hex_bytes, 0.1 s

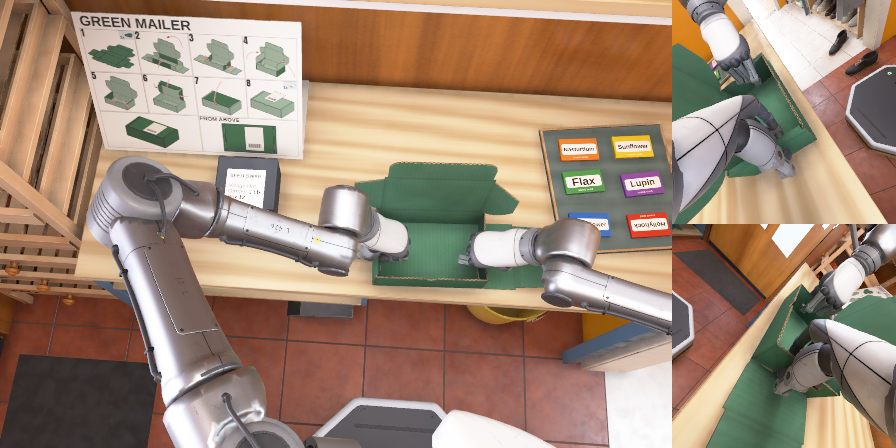R 278 1227 350, 1 98 18, -100 -1 8, 0, tips 19 45 122, 19 62 124, 7 49 67, -10 33 79. L 72 1215 353, -20 98 1, -98 -20 1, 3, tips 17 -37 122, 19 -63 122, 7 -49 65, -11 -46 61. Base. Camera 1246, 0 94 33, 100 1 0

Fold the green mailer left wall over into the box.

800800800800800800FFF8008008008008008008008008008008008008008027F6800800800FFF8067B97DB80D8467DB80080381080080080C800800800
